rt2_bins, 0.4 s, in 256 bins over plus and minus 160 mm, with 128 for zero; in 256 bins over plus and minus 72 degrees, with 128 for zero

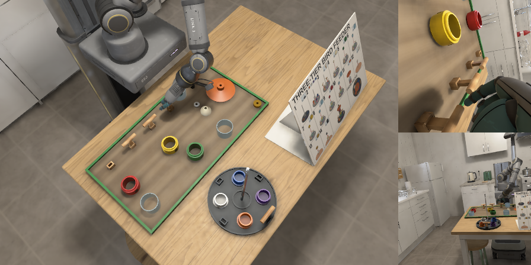R 275 -34 71, -47 0 -88, -1 -100 0, 46, tips 13 -1 104, 13 80 105, 5 36 62. Base. Camera 811 -401 1001, -35 32 -88, 76 65 -7

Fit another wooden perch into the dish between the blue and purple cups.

0 128 128 126 128 128 128 109 128 128 128 128 128 128 128 128 128 128 128 128
